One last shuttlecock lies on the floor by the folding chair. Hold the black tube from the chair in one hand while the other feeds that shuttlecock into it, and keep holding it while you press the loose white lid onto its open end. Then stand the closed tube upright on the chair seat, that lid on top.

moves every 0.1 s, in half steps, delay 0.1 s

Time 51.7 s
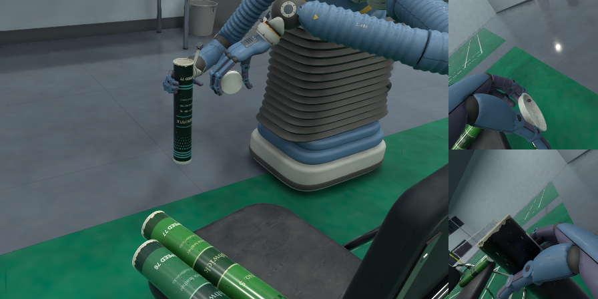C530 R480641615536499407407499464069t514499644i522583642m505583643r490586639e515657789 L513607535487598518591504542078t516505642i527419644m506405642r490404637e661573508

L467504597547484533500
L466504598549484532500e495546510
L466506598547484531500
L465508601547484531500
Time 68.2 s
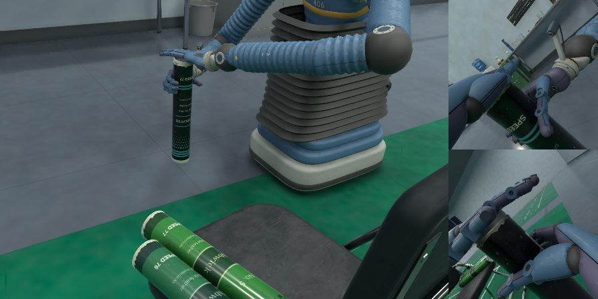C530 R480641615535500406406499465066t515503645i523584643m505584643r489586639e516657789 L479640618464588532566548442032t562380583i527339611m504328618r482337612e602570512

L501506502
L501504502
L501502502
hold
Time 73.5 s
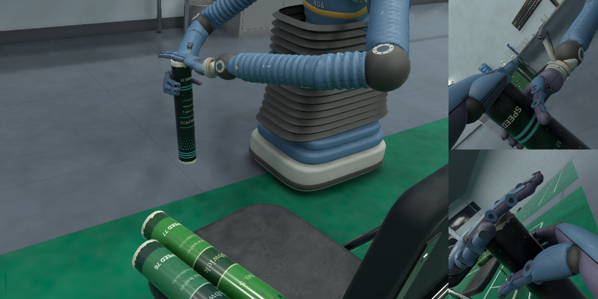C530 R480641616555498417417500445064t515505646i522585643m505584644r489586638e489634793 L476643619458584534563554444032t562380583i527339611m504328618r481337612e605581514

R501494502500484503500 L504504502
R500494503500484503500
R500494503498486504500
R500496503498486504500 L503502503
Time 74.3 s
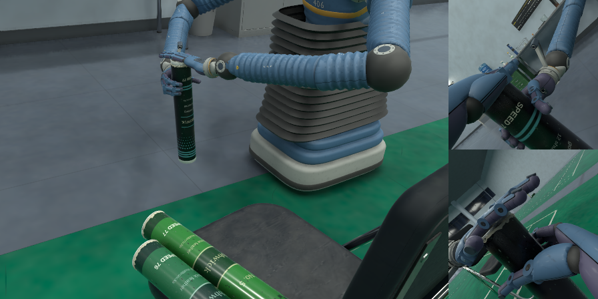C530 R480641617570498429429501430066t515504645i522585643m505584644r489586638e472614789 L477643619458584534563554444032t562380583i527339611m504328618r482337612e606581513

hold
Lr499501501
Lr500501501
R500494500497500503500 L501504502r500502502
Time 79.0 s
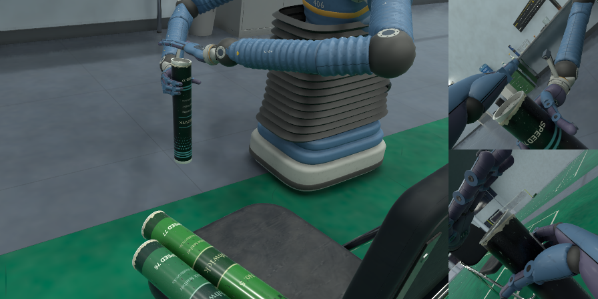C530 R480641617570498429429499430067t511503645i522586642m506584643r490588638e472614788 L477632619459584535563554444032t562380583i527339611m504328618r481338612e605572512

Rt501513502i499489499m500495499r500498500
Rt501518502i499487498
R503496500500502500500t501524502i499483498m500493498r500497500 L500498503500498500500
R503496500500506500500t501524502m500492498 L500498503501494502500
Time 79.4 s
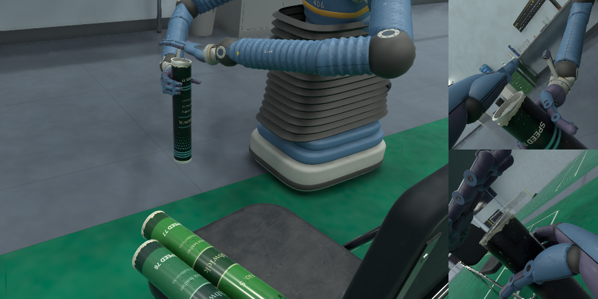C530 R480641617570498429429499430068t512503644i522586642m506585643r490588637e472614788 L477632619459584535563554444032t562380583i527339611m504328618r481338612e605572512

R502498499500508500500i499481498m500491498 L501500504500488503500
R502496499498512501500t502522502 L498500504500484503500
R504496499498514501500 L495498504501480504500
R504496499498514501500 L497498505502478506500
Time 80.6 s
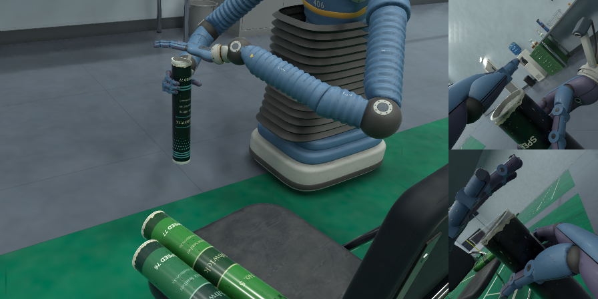C530 R480641616548499412413497452065t511506645i522587642m506585643r490588637e499643792 L474633620443581518576559473032t562380583i527339611m504328618r481338612e617624529

R504498499498514501500 L497500505501478504500
R502498499498514501500 L497498503500480503500
R502496499500512500500 L497498503500486503500
R502496499500508500500 L498498504500490503500
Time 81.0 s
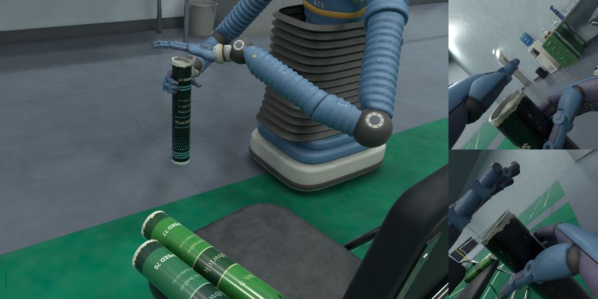C530 R480641615539499408408496461065t511506645i522587642m506585643r490588637e513655790 L472633621439579509578561486032t562380583i527339611m504328618r481338612e617636539

hold
hold
hold
hold
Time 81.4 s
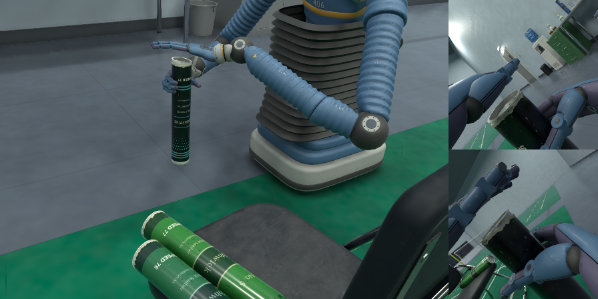C530 R479641615535499406407496465065t511506645i522587642m506585643r490588637e517658788 L472633621438578506578562489032t562380583i527339611m504328618r481338612e617640542

L500502500
L502510499
Rt503522502r501496499 L502518499
L502524499499500498500
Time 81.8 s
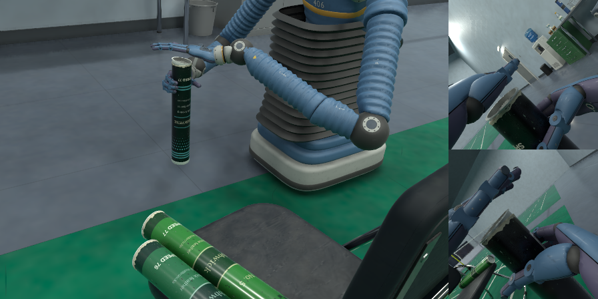C530 R479641615535499406407496465065t511506645i522587642m506585643r490588637e518658788 L472635621438578506578562489032t562380583i527339611m504328618r481338612e617640542

L503524500e507506502
Rm499490497r500495500 L504520502e507504502
L504512502
L504506502
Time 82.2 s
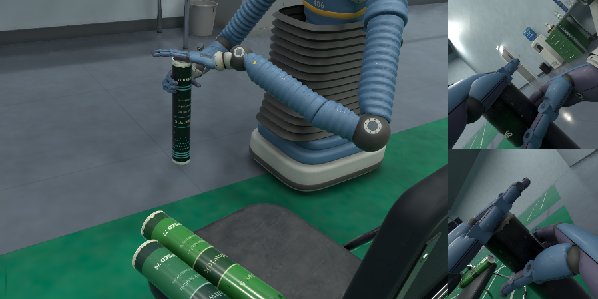C530 R479641615535499406407496465063t512507646i522586642m506584642r490588637e518658788 L472641621439579506578561489032t562380583i527339611m504328618r481338612e619642543

Rt500520501 L504504502
L503502500
L503500500i500503503
L504500502
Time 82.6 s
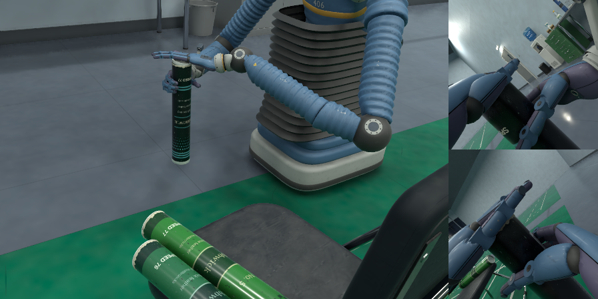C530 R479641615535499406407496465063t512507646i522586642m505584642r490588637e518658788 L473642621439579506578562489032t562380583i527339611m504328618r481338612e620642544

L504500502i500502501
L503500500i500498497
L503500500
L503500500
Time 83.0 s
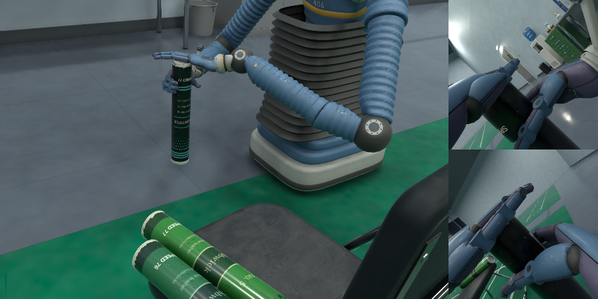C530 R479641615535499406407496465063t511507646i522586642m505584642r490588637e518658788 L473643621439579506578562489031t562380583i527341612m504328618r481338612e621643544

L503502500
Lr500500501
L501500502
L501500502
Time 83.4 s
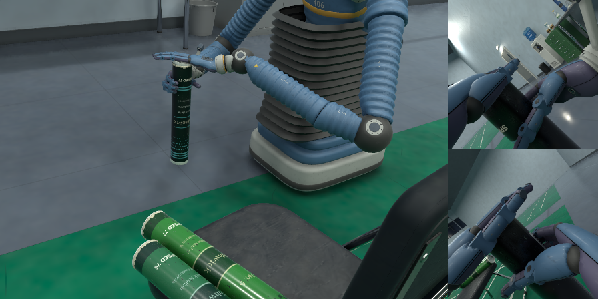C530 R479641615535499406407496465063t510507646i522586642m505584642r490588637e518658788 L474643621439579506578561488031t562380583i527340611m504328618r481336611e621643544

Lr501500500
Rt504520501
hold
Lr500501501
Lr500502502
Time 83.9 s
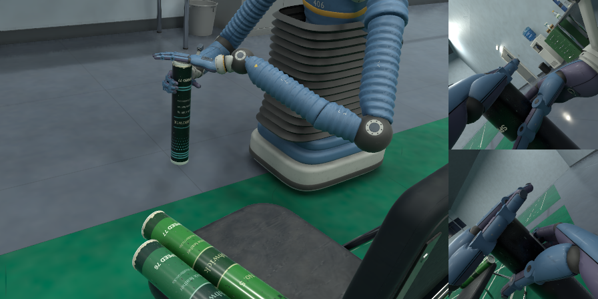C530 R479641615535499406407496465063t510506646i522586642m505584642r490588637e518658788 L474643621439579506578561488031t562380583i527340611m504328618r482335610e621643544

hold
L500502500r501502503
L500504500
L503506500r500502502
L503508500r500501501
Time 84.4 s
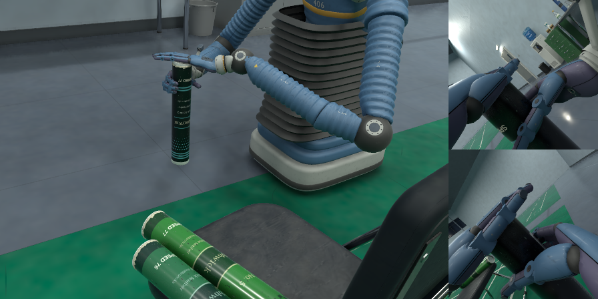C530 R479641615535499406407496465064t510506646i521586642m505584642r490588637e518659788 L474643621439579506578561488031t562380583i527340611m504328618r482336611e621643544

L501508502r500502502
L500510500r500503503
L500510500
Rt506522501m501491498r500496499 L500512500r501503503
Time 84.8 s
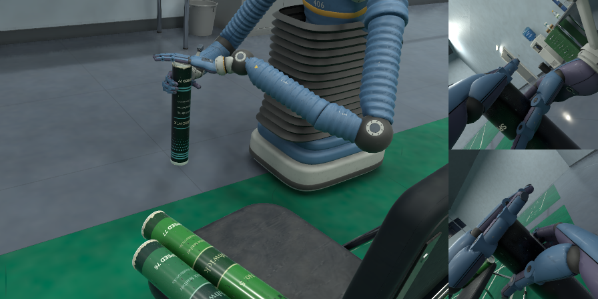C530 R479642615535499406407496465064t509506646i521586642m505584642r490588637e518659788 L474644621439579506578561488032t562380583i527339611m504328617r482337612e622643544

L500512500
L500512500r501503503
hold
Lm500501501r500503503
Rt508523502m500492498 Lr500503503
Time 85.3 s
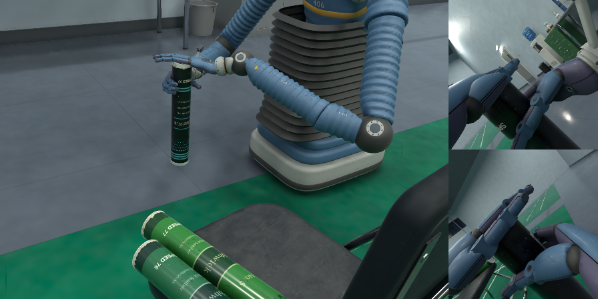C530 R479642615535498406407496465065t509505645i521586642m505584642r489588637e518659788 L474645621439579505578562488032t562380583i527339611m504327617r482339613e622644545

hold
Lm500501501r500502503
hold
L500512500501500502500i500501501m500501501
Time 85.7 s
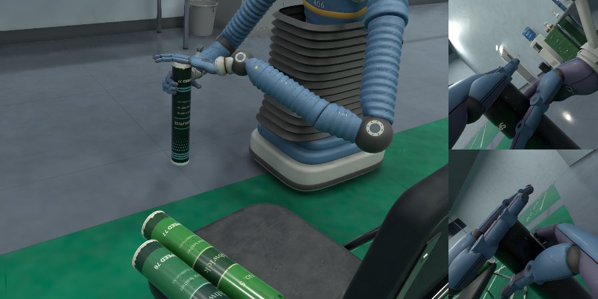C530 R479642615535498406407496465065t510505645i521586642m505584642r489588637e518659788 L474645621439579505578561488032t562380583i527339610m504328617r482339614e622644545

Lr500501502
Rt505521502i501481498m501491498r500496500 L498512501501500502500m500500501r500501502
L498512501i500501502r500501502
L498512501503500503500
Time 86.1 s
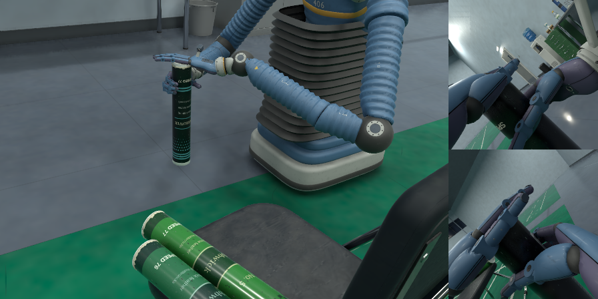C530 R479642615535498407407497465065t510505645i521586642m505584642r489588637e518659788 L474645621438578505577562488032t562380583i527340611m504327617r481336611e622644545

Li500500501m500501501
L500514500501500502500r501502503
L500514500500500503500r501503504
Li500503504r501504505
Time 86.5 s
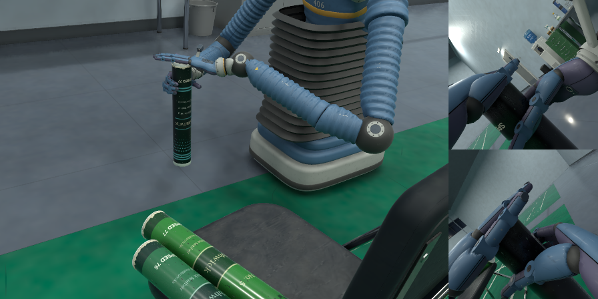C530 R480642615536498407407497465065t510505645i521585642m505584642r489587637e518659788 L473645621436577505576564487033t562380583i527337609m504328618r482334609e623645546

L500514500503498503500i500504504
L498514501i500504505r500505505
L498516501503500503500i500503503
Li500500499r500504504
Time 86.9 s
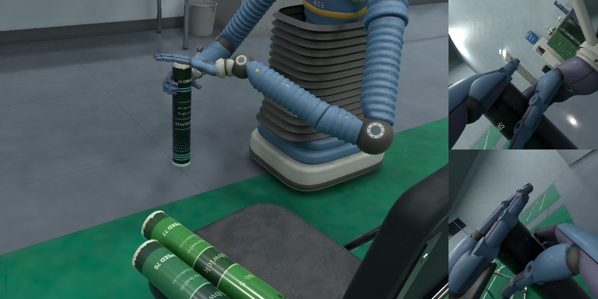C530 R479642615535498407407497465065t509505645i521585642m505584642r489588637e518659788 L473645621435576505575565487032t562380583i528338610m504328618r482338613e624646547

L499514498503500503500i499502502
hold
Li499503503r500499500
L499514498501498502500i499502501r500499499
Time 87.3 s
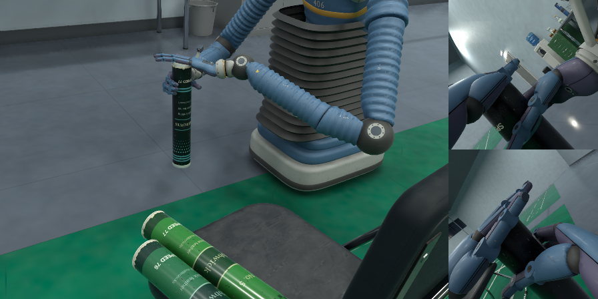C530 R480642615536498407407497465065t508505645i521585642m505584643r489588638e518659788 L473645621434575505574566487032t562380583i528338610m504328618r482339614e624647547

Li499503503
L502514499503500500500i499501500r500506506
Li499501499r500507507
Li499499497r499502500
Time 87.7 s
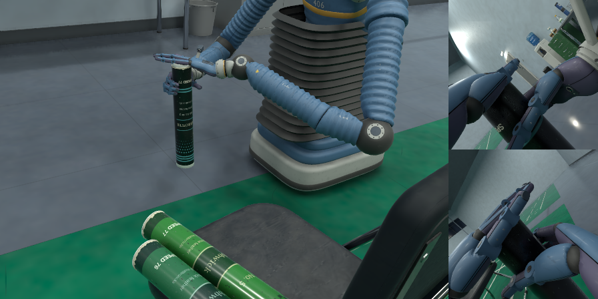C530 R480642615536498407407497465065t509504645i521585642m505583643r489587637e518659788 L473645621433574504573567487031t562380583i527340613m504328618r482337613e624647548

Rt506521502r501496500 Li499498496
L501508502i499498495r499501499
L498498501i500499496
L498490501r500498498
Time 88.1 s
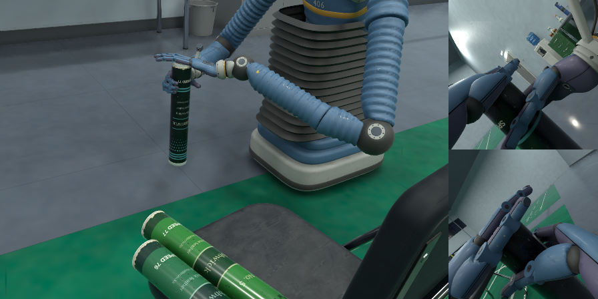C530 R479641615535498407407496465063t510505645i522585642m506582642r489587638e518659788 L473645621433574504574567487032t562380583i526338608m504327617r481339612e625647548

L498480501m500501501
L498464501i501501502e485486486
Rt500520501r500495499 L500450500i501502505r500500501e479478481
L500436500502498499500i500501503e470474481
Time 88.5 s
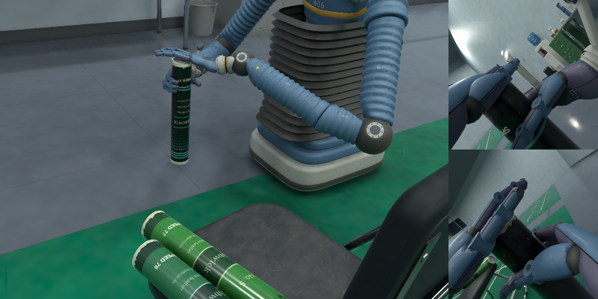C530 R479640615535498407407496465063t513505645i522585642m506582642r490587638e517658788 L473640621433574505574567488032t562380583i527339608m504328618r481337611e623646547

R501500502 L500428500500496494500i500502503
L499430498502490487500i500499500
L500438497504482480500i500499500
L500446497505478475500
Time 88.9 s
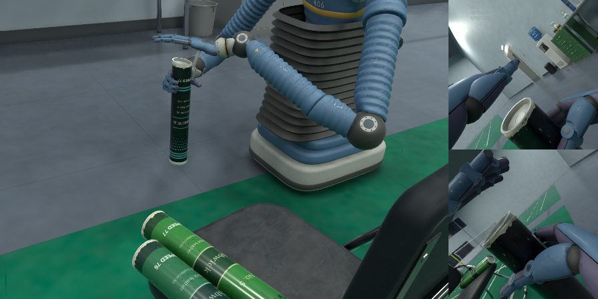C530 R479641615535499406407496465064t511505645i522585642m506582642r490587637e518658788 L473627621438579503578562493032t562380583i527339611m504328618r481337612e615640543

L499450496505476472500
Rt500520501r500496500 L499450496505474469500
L499452496505472469500e408472518
L499454496504472468500
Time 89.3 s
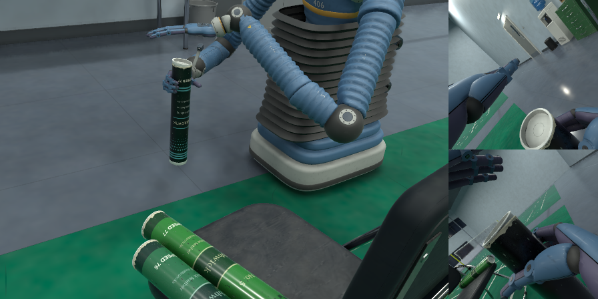C530 R479641615535499406407496465065t511504645i522585642m506582642r490587638e518658788 L473617619456590497589544512032t562380583i527339611m504328618r481337612e598637546

L497458497504474468500
L496462498504474470500
L496468498503476473500
L497476500502482480500
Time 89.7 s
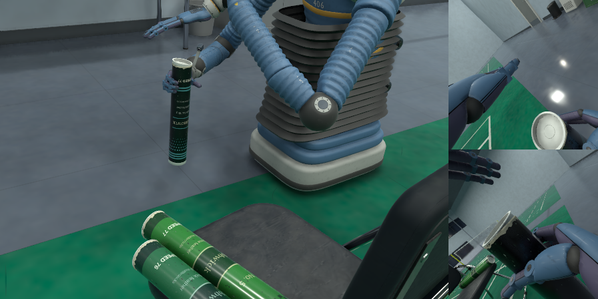C530 R479641615535499406407496465065t510504644i522585642m506582642r490587638e518659788 L473610618478597495592522531032t562380583i527339611m504328618r481337612e580630551

L497484500501488486500
hold
L502494499
L503496500
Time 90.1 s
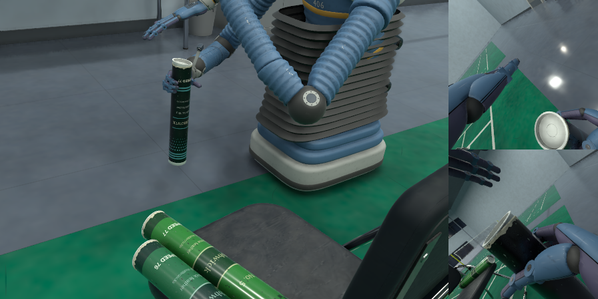C530 R479641615535499406407496465065t510504644i522585642m506582642r490587638e518659788 L473608618487599494591514538032t562380583i527339611m504328618r481337612e571627555

hold
hold
Lt513509505i499506507m500503503r501500501
Lt529541525i498522519m501516513r502508507
Lt517579546i497535525m501533521r505524518
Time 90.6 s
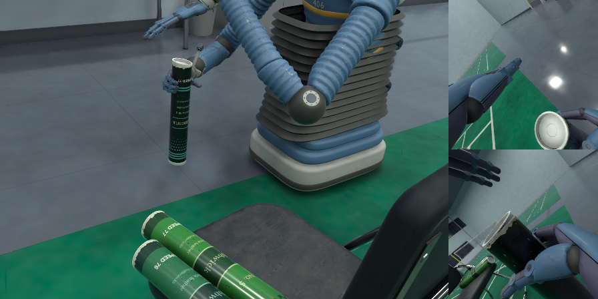C530 R479641615535499406407496465065t510504644i522585642m506582642r490587638e518658788 L473608619487599494592514538034t571386587i526343616m504330620r482337612e571627555

Lt473608552i497536521m502546520r506540521
Lt432600533i498528512m501539511r505535514
Lt437567508i499515505r503524507
Lt468533495m500511499r502511502
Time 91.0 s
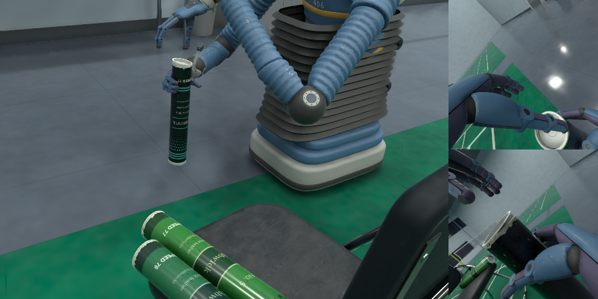C530 R479641615535499406407496465065t510504644i522585642m506582642r490587638e518658788 L473608619487599494592514538108t538507644i523386642m506382643r488381636e571627555

Lt487512496m500505499r501505501
hold
Lt496495502i500501500m500501500r500502500
L503500500t499492502i500505500m500505500r500505500
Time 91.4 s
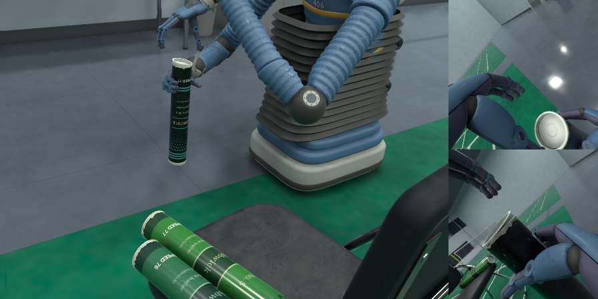C530 R479641615535499406407496465065t510504644i522585642m506582642r490587638e518658788 L473608619487599494592514538116t516527639i523389642m506389642r490388637e571627555

L504506502t500489502i500508500m500508500r500508500
L508516503500498503500t500494501i500510500m500510500r500510500
Rt502522502m500494498r500495499 L511524504498498504500t500495500i500510500m500510500r500510500
L511526504497500503500i500501500m500501500r500505500
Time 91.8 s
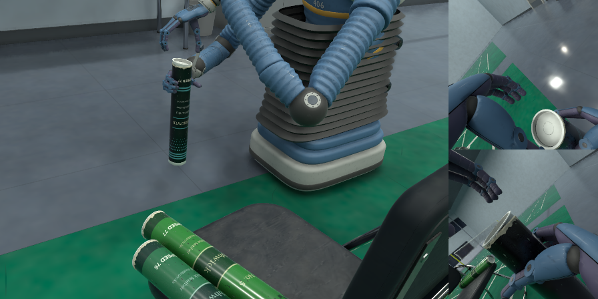C530 R479641615535499407407496465065t510504644i522585642m506582642r490587638e518658788 L474611619486599494591515538102t515516641i523399642m506399642r490398637e573629555

L511526504497500503500t500492501i500501500m501500500r500504500e522512495
L508520503t499499500i500502500m500503500
L506510500t499499500i500501500m500501500
L503502500t500496500i500503500m500502500
